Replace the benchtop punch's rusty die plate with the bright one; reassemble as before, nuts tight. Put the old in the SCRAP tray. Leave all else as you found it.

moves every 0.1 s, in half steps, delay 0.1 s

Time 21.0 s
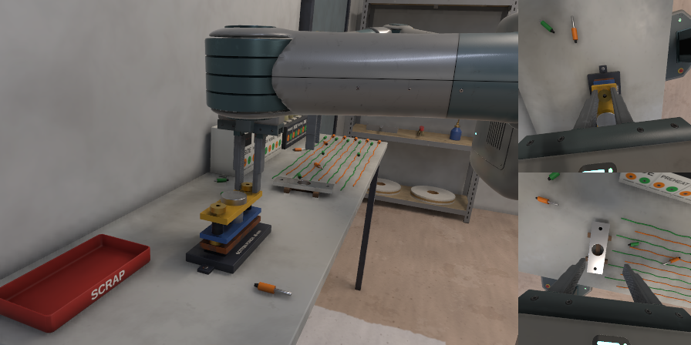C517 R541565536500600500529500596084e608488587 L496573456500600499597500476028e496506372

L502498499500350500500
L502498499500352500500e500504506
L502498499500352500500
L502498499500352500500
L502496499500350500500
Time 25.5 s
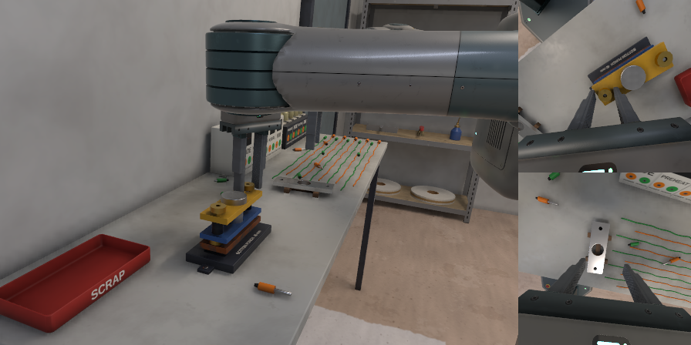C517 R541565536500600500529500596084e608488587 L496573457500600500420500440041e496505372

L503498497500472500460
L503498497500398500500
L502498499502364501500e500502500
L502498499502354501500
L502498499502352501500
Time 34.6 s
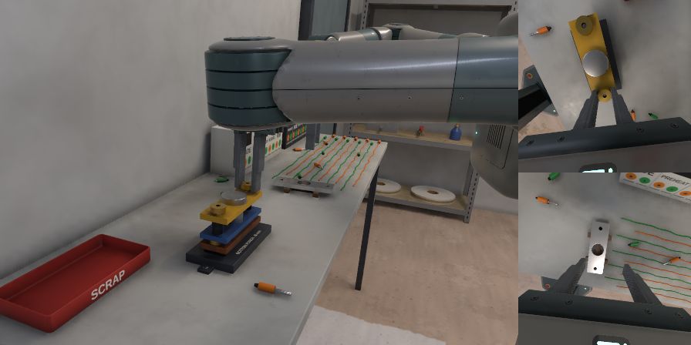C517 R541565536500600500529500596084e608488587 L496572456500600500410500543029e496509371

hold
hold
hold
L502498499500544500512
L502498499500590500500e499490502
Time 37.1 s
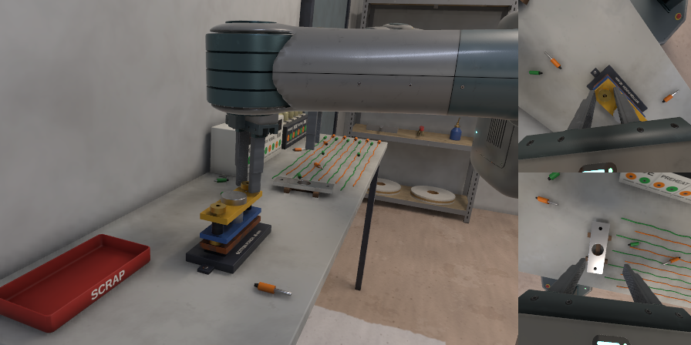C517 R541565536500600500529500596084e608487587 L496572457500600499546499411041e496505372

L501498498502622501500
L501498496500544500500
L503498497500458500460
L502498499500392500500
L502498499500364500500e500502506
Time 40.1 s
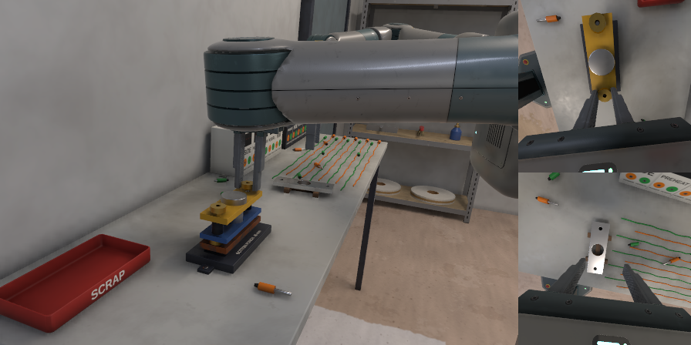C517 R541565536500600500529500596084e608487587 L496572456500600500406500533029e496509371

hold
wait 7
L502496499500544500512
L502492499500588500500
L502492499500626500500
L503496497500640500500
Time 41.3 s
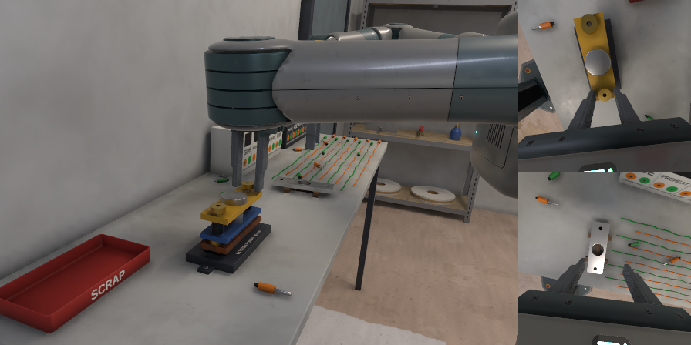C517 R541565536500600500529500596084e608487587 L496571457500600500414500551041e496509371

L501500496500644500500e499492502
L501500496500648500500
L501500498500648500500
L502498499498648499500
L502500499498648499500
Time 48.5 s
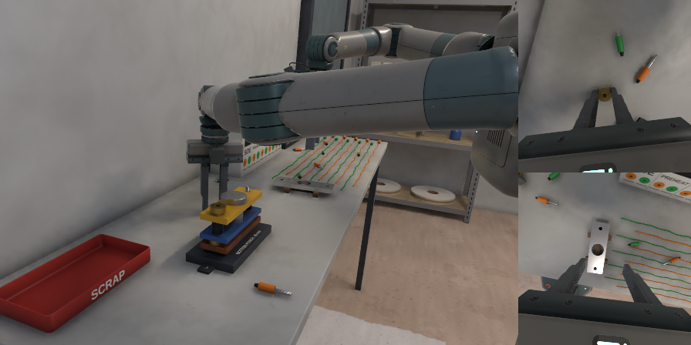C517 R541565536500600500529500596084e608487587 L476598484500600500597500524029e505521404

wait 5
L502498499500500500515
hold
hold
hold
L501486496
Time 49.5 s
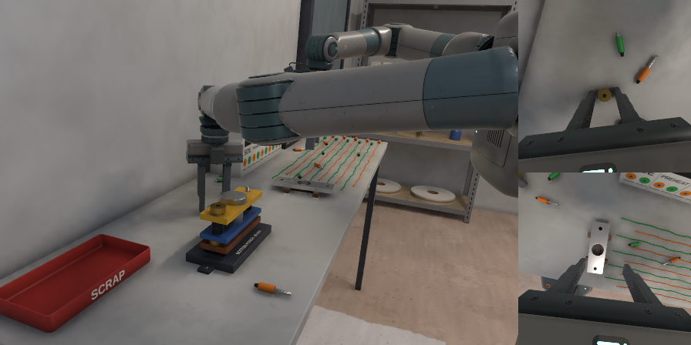C517 R541565536500600500529500596084e608487587 L476598484500600500597500524044e505521404

L503466497
L501436496
L503408497
L501386496500502500500
L502374492500506500500
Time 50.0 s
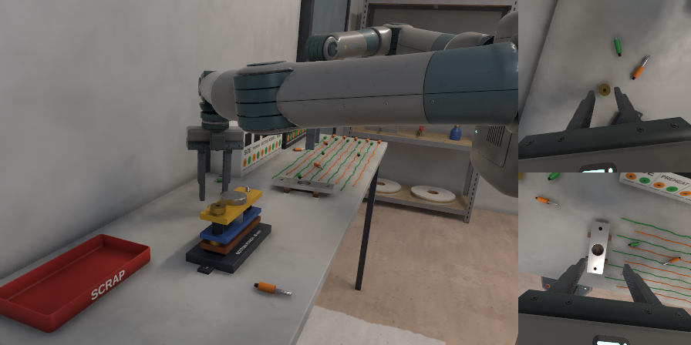C517 R541565536500600500529500596084e608487587 L475587483500600500597500524044e504517403

L505378481500526500500e489430487
L509394459500554500500e483436462
L511422437501586498500
L512456418501610498500
L512480410501624498500
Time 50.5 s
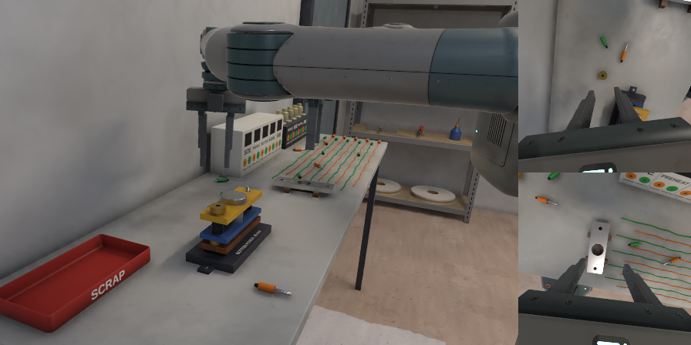C517 R541565536500600500529500596084e608487587 L477566477500600500600500491044e500504396

L515494409498630499500e484498408
L515498407498632499500
L515498407498634499500
L515498407498634499500
L513498406501634498500e498502410
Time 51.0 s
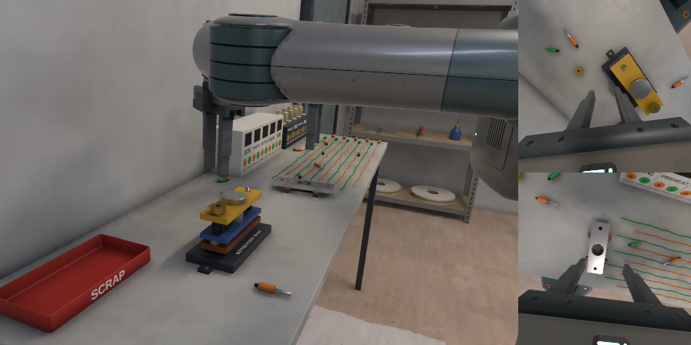C517 R541565536500600500529500596084e608488587 L479565458499600500552500415044e497503377

L513498406501632498500e500498409
L513498406501632498500
L515502407498632499500
L515498409498634499500
L514504411500630500500
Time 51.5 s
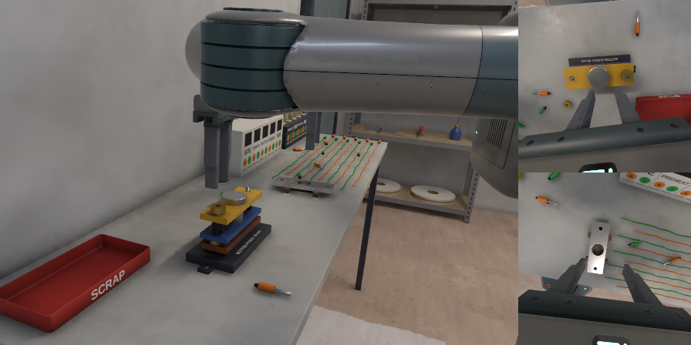C517 R541565536500600500529500596084e608488587 L481565439500600500461500408044e497503357

L515518415500622500500
L511534430500596500500e514518435
L507548458498558499500
L503544480
L504528495
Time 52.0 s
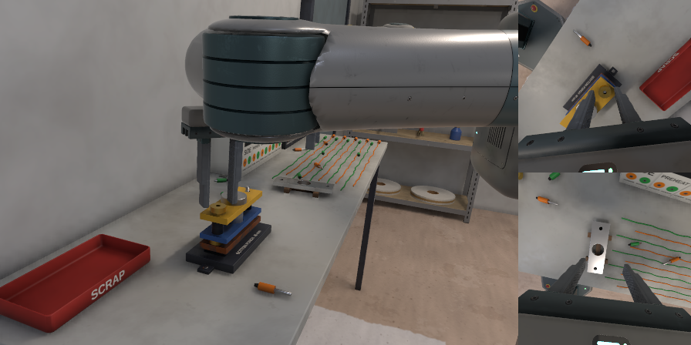C517 R541565536500600500529500596084e608488587 L483570425499600500411500455044e499506342

L502512499500502500460
L502502499500500500460
L502498499500500500461
L502498499
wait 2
L502498499501480498500
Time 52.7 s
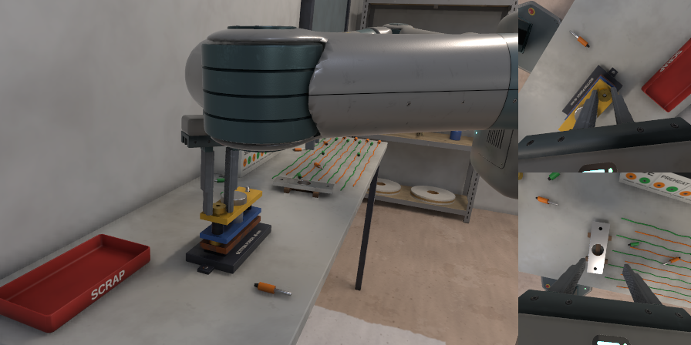C517 R541565536500600500529500596084e608488587 L483573425499600500410499457029e499508342

L502498499501458498500
L502498499500418500500
L502498499502386501500
L502498499502364501500e500506500
L502498499502354501500
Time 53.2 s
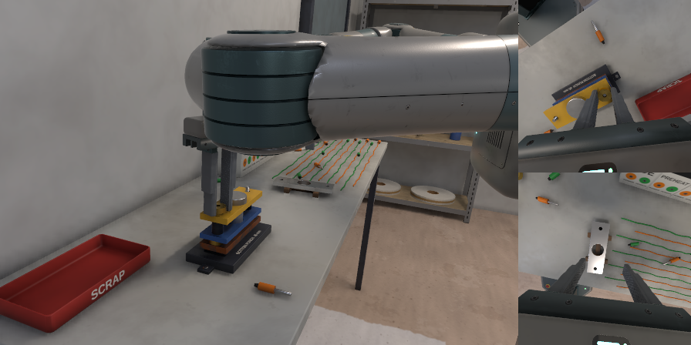C517 R541565536500600500529500596084e608488587 L483573425500600499440500420029e499508342

L502498499502352501500
L502498499500350500500
L502498499500352500500
L502498499500352500500e500504500
L502498499500352500500
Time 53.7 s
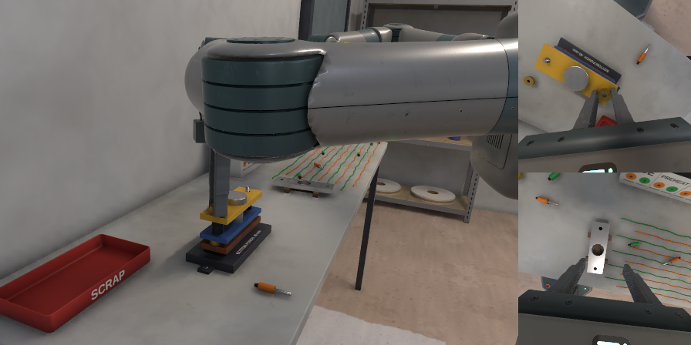C517 R541565536500600500529500596084e608488587 L483573425500600500540500408029e499510342

L502498499499350502500
L502498499499350502500
L502498499499350502500
L502498499500352500500
L502498499502352501500e501510502
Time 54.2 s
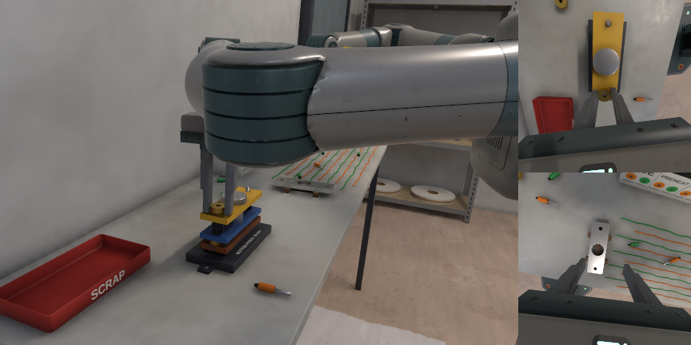C517 R541565536500600500529500596084e609488587 L483573425500600499600500491029e499511342

L502498499499352502500
L502498499499350502500
L502498499499350502500e500506500
L502498499499350502500
L502498499499352502500
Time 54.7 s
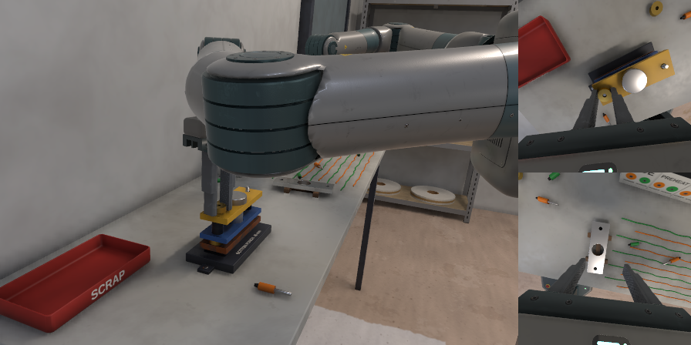C517 R541565536500600500529500596084e608487587 L483573425501600500556500583029e500513342

L502498499500352500500
L502498499500352500500
L502498499500350500500
L502498499500350500500e501508504
L502498499500350500500
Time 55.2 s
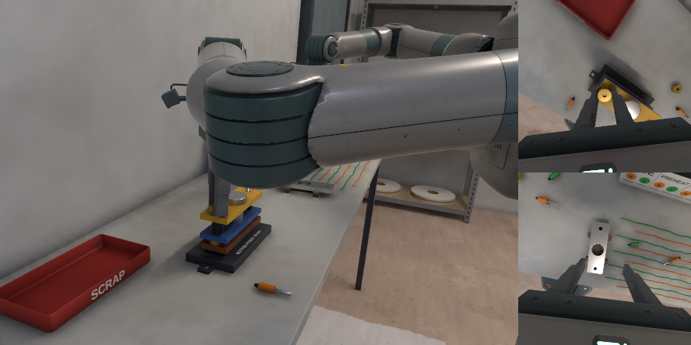C517 R541565536500600500529500596084e608488587 L483573425500600500455500589029e500516342

L502498499500354500500
L502498499500366500500
L502498499500406500500
L502498499500448500500
hold
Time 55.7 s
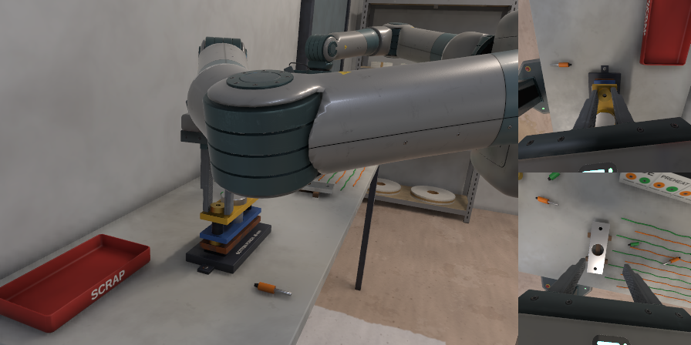C517 R541565536500600500529500596084e608487587 L483573425500600500402500519029e500518342

hold
hold
hold
L502498499500546500512
L502498499500594500500e496478499
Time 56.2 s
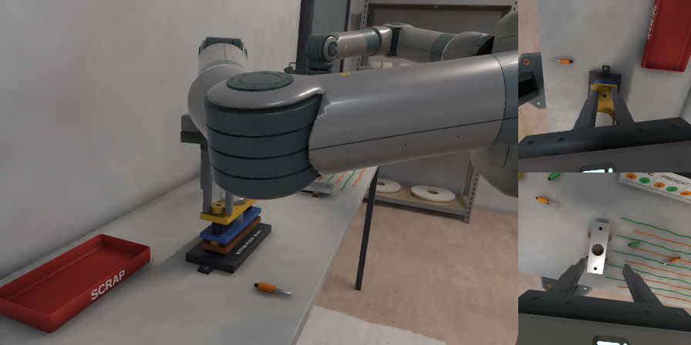C517 R541565536500600500529500596084e608487587 L483573425500600500401500515029e500518342

L502498499500632500500e494456498
L501498496500644500500
L501498496500646500500
L501498496500648500500e498482499
L502498499500648500500
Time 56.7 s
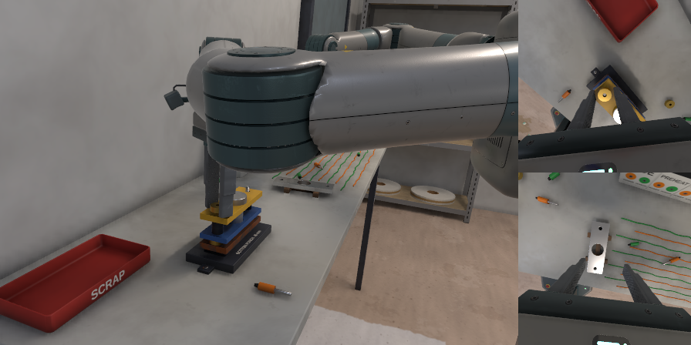C517 R541565536500600500529500596084e608487587 L483573425500600500452500588041e500512342

L502498499500648500500
L502498499500648500500
L501498498500650500500
L501498496500650500500e499492504
L501498496500650500500
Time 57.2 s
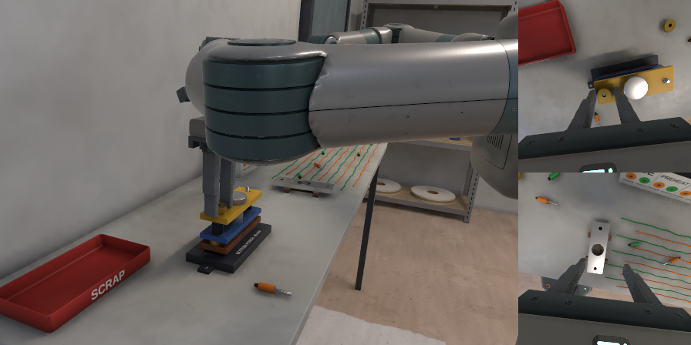C517 R541565536500600500529500596084e608488587 L483573425500600500554500584041e499510342

L501498498500648500500
L502500499500648500500
L502500499500648500500e498494506
L502498499500650500500
L502498499500650500500
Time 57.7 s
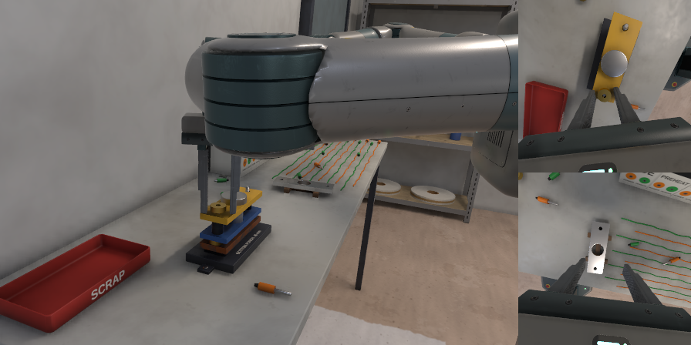C517 R541565536500600500529500596084e608487587 L483573425500600500600500494041e499509342

L503498497500650500500
L501498496500648500500e499496502
L501498496502648501500
L501498498502648501500
L501498498500650500500e499494502
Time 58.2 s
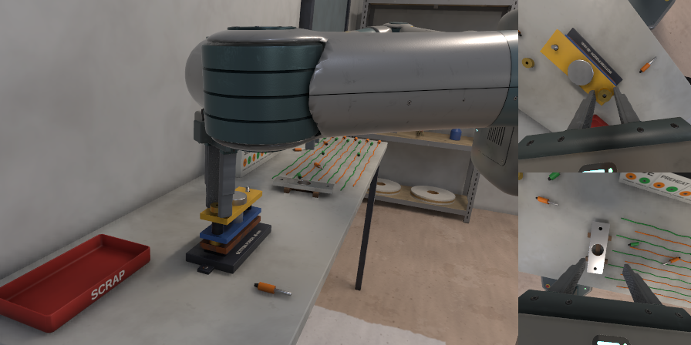C517 R541565536500600500529500596084e608487587 L483573425500600500542500409041e499508342

L501498498500650500500
L501498498500648500500
L502500499500648500500
L502498499500646500500
L502498499500636500500e498494501
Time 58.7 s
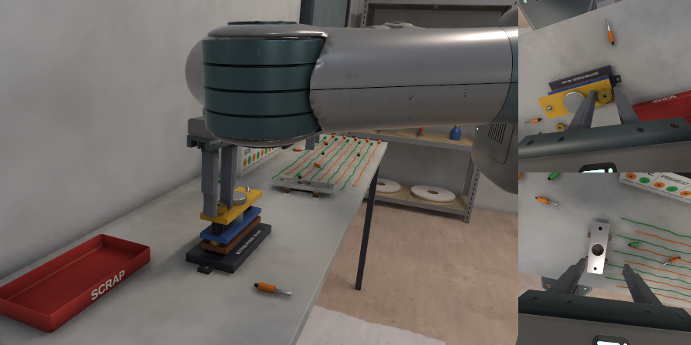C517 R541565536500600500529500596084e608486587 L483573425500600500441500419041e499507342

L501498498500562500500
L501498498500472500460
L501496498500398500500
L503496497502364501500e501500498
L502498499502354501500
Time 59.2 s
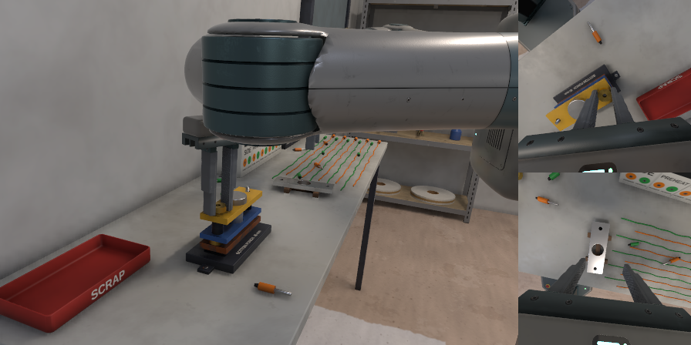C517 R541565536500600500529500596084e609488587 L483573425500600499435499424029e499506342

L502498499502352501500
L502498499500352500500
L502498499500352500500
L502498499500352500500
L502496499500350500500e500502500
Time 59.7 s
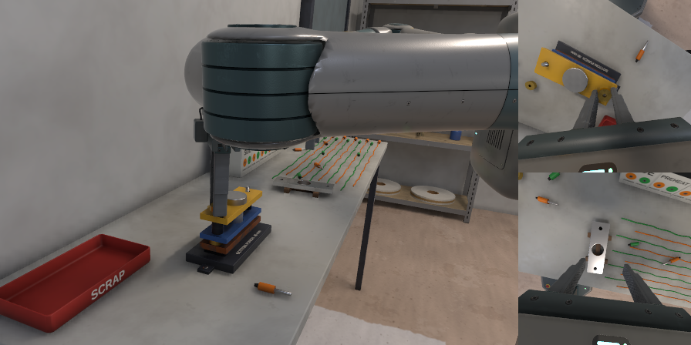C517 R541565536500600500529500596084e609488587 L483573425500600500534500406029e499507342

L502496499500350500500
L502496499500350500500
L502496499499352502500
L502496499499352502500
L502496499499352502500e500502500
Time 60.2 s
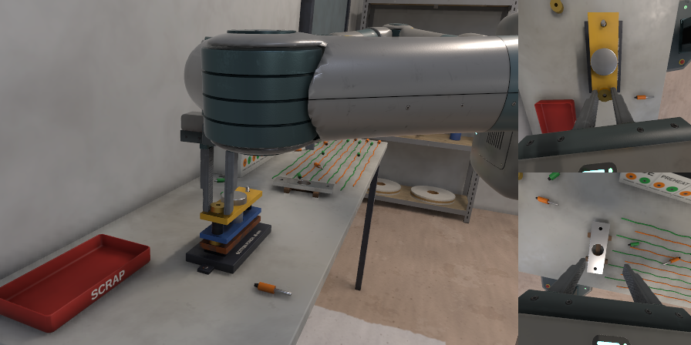C517 R541565536500600500529500596084e608488587 L483573425500600500599500484029e499508342

L502496499500350500500
L502496499501350502500
L502496499499350502500
L502496499499352502500
L502496499500352500500e501508504
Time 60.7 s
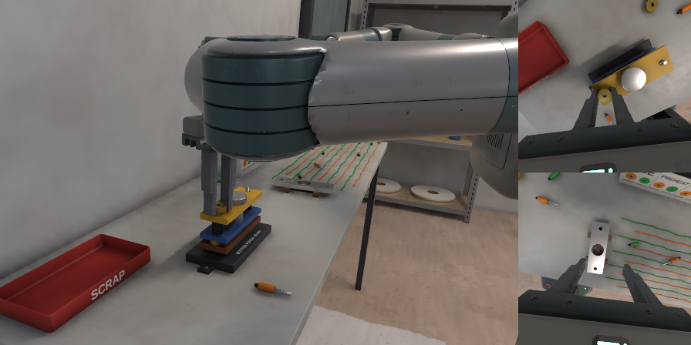C517 R541565536500600500529500596084e609488587 L483573425500600500561500579029e499509342

L502496499500352500500
L502496499500350500500
L502496499500350500500e499506504
L502496499500350500500
L502496499500352500500
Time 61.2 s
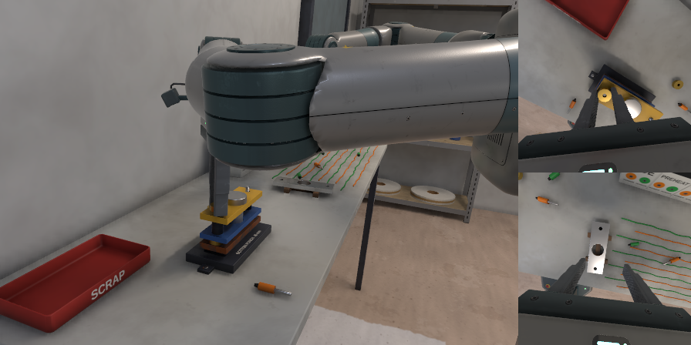C517 R541565536500600500529500596084e608487587 L483573425500600500460500592029e500511342

L502496499500352500500
L502496499500356500500e500508506
L502496499500392500500
L502498499500438500500
hold
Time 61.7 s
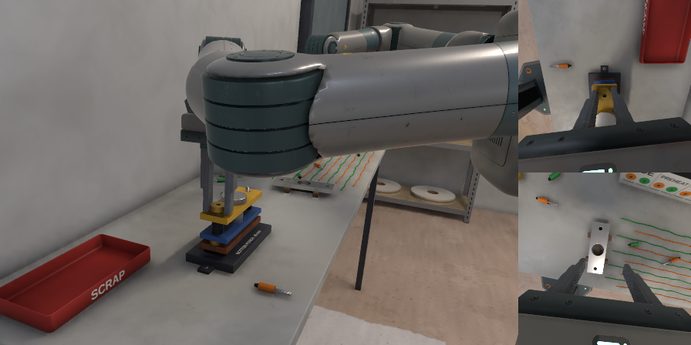C517 R541565536500600500529500596084e608487587 L483573425500600501402500521029e500513342

hold
hold
hold
L502498499500546500512
L502498499500592500500
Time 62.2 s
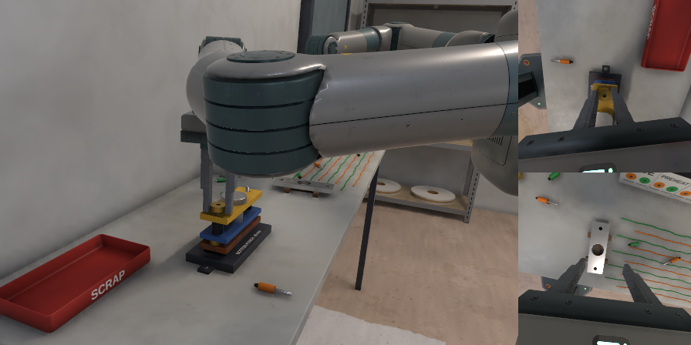C517 R541565536500600500529500596084e608487587 L483573425500600500401500515029e500513342

L502498499500630500500e497488503
L503498497500642500500
L501498496500646500500
L503496497500648500500
L501498496500648500500
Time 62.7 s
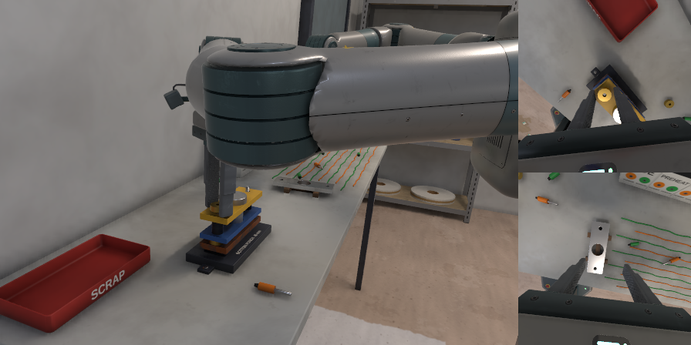C517 R541565536500600500529500596084e608488587 L483572425500600500452500588041e499511341

L501498498500650500500e499492504
L501498498500650500500
L502498499500650500500
L502498499500648500500
L502498499500648500500e498492506
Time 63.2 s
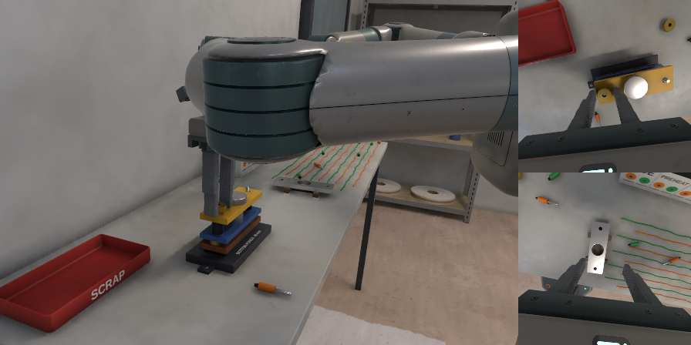C517 R541565536500600500529500596084e608487587 L483572425501600500554500584041e499510342

L501498498500648500500
L501498498500648500500
L501498498502650501500
L501498498502650501500
L503498497502650501500e499490498
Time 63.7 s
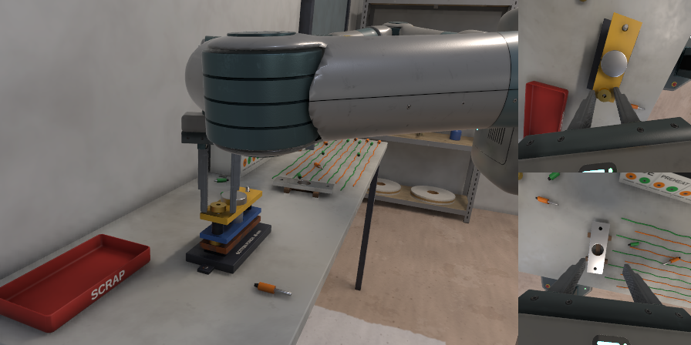C517 R541565536500600500529500596084e608487587 L483572425501600500600499493041e499509342

L503498497500648500500
L503498497499648502500
L501496498500648500500
L501498498500650500500e500494500
L501500498500648500500
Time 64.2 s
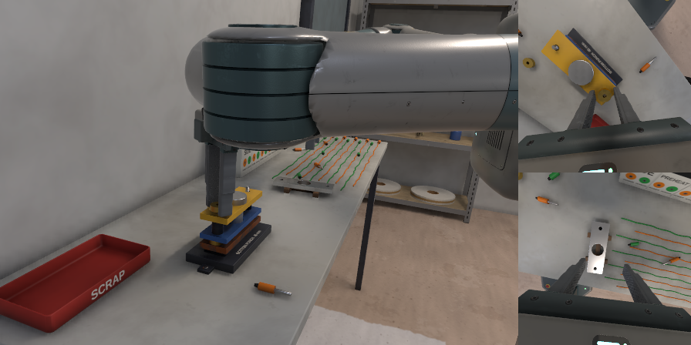C517 R541565536500600500529500596084e609488587 L483572425500600500542500409041e499507342

L502500499500648500500
L502500499500648500500
L502498499500650500500
L501498498500648500500e499496502
L501498498500636500500
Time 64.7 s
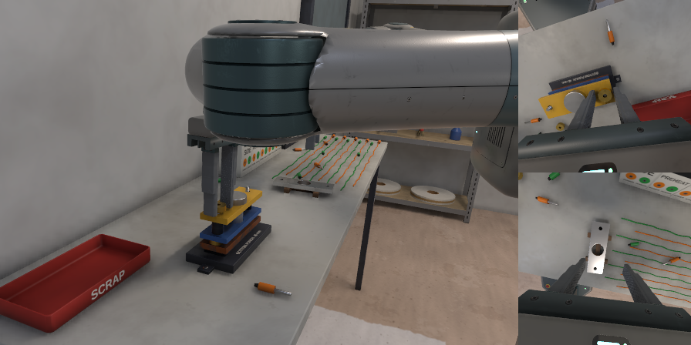C517 R541565536500600500529500596084e608487587 L483572425500600499441499419041e499506342

L501498498502562501500
L503498497502472501460
L503498497500398500500e499502502
L503498497500364500500
L502498499501354498500
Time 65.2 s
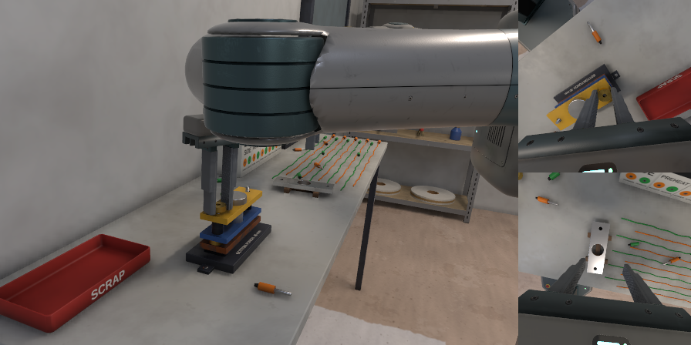C517 R541565536500600500529500596084e608487587 L483572425499600500434499425029e499506341

L502498499500352500500
L502498499500350500500e499502502
L502498499502350501500
L502498499502350501500
L502498499502352501500
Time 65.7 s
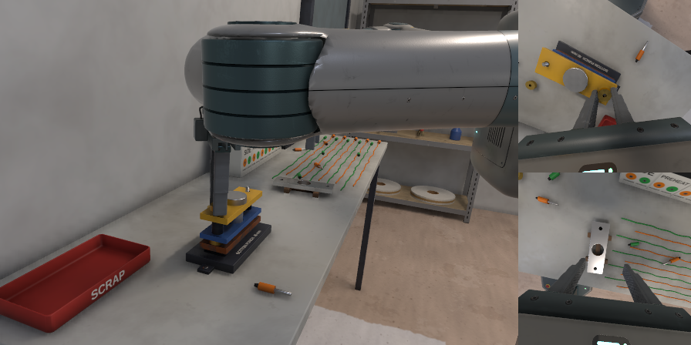C517 R541565536500600500529500596084e608487587 L483572425500600499534499406029e499507342

L502498499500352500500
L502498499500352500500e500502500
L502498499500350500500
L502498499499350502500
L502498499499350502500
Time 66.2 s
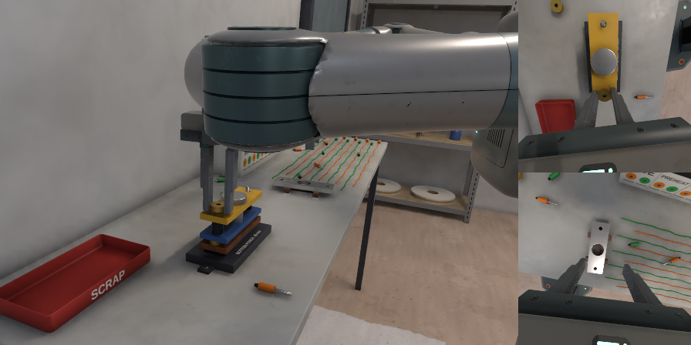C517 R541565536500600500529500596084e608487587 L483572425501600500599499485029e499508342

L502498499499352502500
L502498499500352500500e500504500
L502498499499352502500
L502498499499350502500
L502498499499350502500
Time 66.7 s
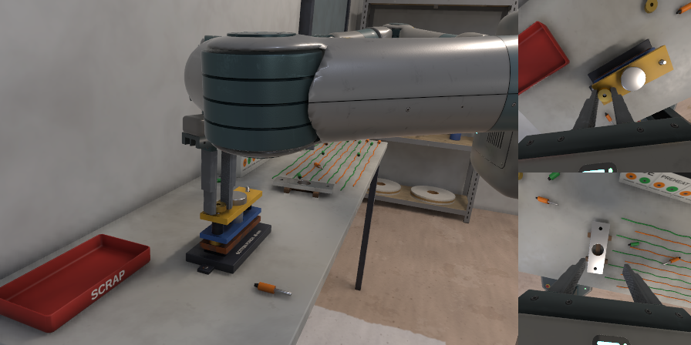C517 R541565536500600500529500596084e608488587 L483572425501600500561500579029e499509342

L502498499499350502500
L502498499500352500500
L502498499500352500500e500504500
L502498499500352500500
L502498499500350500500
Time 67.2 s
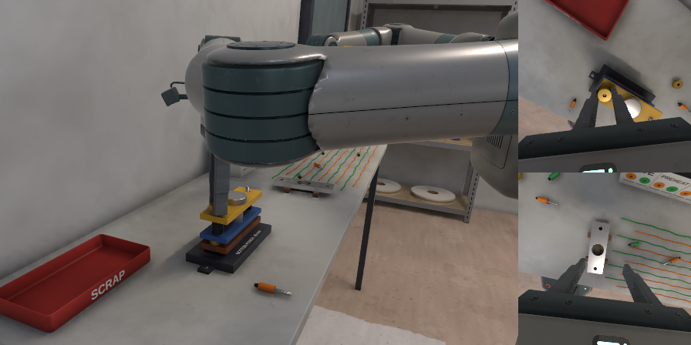C517 R541565536500600500529500596084e608488587 L483572425500600500460500592029e499511342

L502498499500352500500
L502498499500356500500
L502498499500392500500
L502498499500438500500
hold
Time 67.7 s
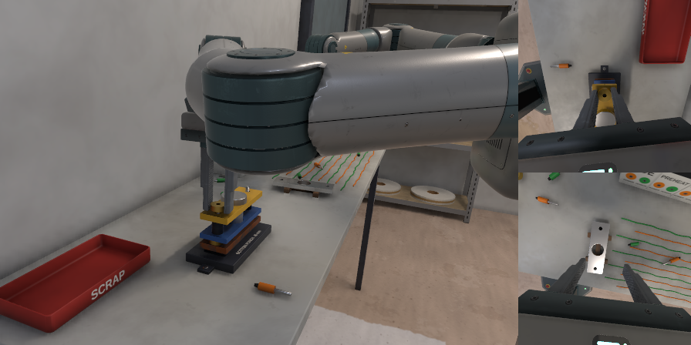C517 R541565536500600500529500596084e608488587 L483572425500600500402500521029e499512342

hold
L502498499500498500500
hold
hold
L502498499500546500512
L502498499500592500500e499492502
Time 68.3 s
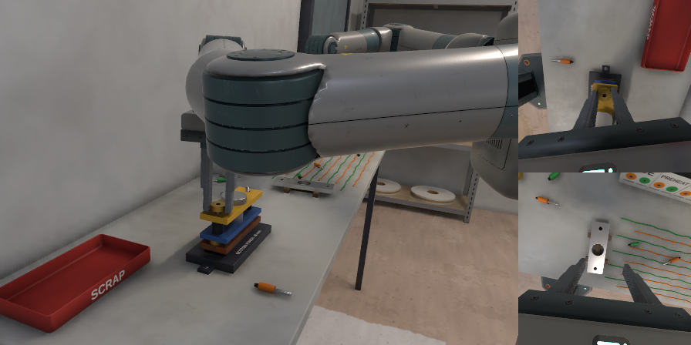C517 R541565536500600500529500596084e608488587 L483572425500600500401500515030e500513342

L502498499500630500500
L503498497500642500500
L501500496500646500500
L501498496500648500500e499492504
L501498498500650500500
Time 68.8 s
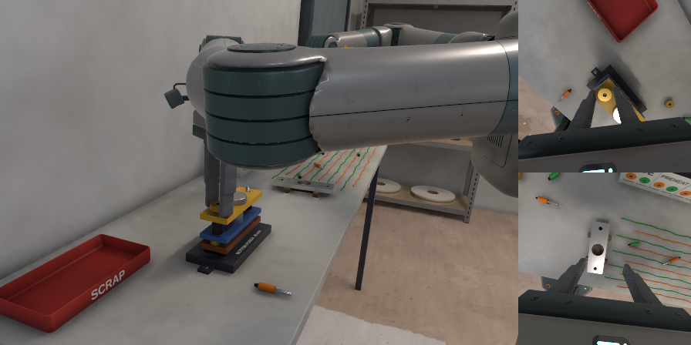C517 R541565536500600500529500596084e608487587 L483572425500600500452500588041e499511342

L502498499500650500500
L502500499500650500500
L502498499500648500500e498488501
L501498498500648500500
L501498496500648500500
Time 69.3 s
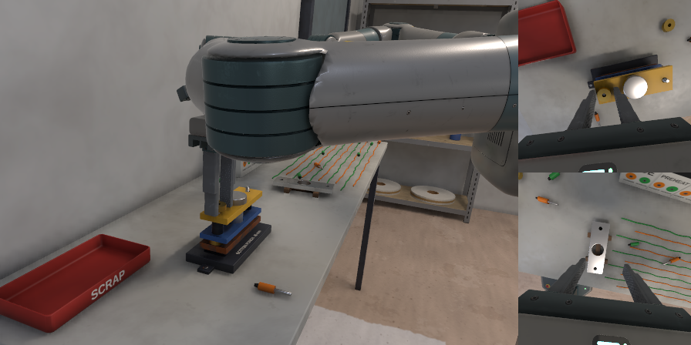C517 R541565536500600500529500596084e608487587 L483572425500600500554500584041e499510342

L501496498500650500500
L501498496500650500500
L501498498500648500500e499492504
L502498499500648500500
L502498499500648500500
